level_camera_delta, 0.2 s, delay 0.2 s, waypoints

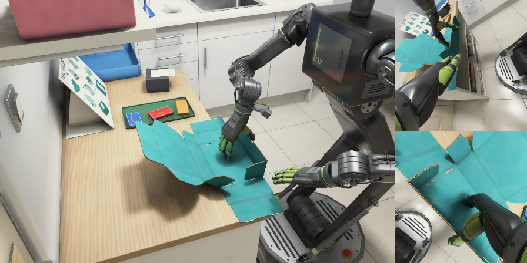R 134 752 937, 28 94 20, -80 34 -49, 96, tips 16 -9 123, 21 106 124, 4 107 125, -13 107 122, -28 104 102. L 300 736 678, 0 100 -1, 62 0 -78, 30, tips 55 -104 74, 27 -144 96, 5 -153 102, -18 -145 97, -40 -123 85. Base. Camera 1589, -2 59 81, 100 3 0

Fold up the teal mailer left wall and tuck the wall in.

R504511505504500493500t499502500i500500500m501500502r500500500l500500500 L540560510517475516500t500500500i501499499m500500500r500500501l500500500 B500500500
